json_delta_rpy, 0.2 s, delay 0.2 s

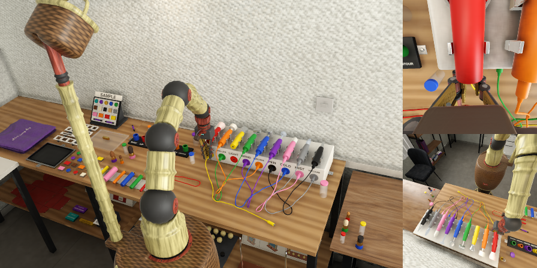R 697 186 57, 2 0 -100, 4 -100 0, 14. Base. Camera -702 -670 1319, 70 44 -57, 46 -88 -11

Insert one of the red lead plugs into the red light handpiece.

{"arm": {"position": {"x": -0.6, "y": 0.4, "z": 1.9}, "grip": 0.17}}
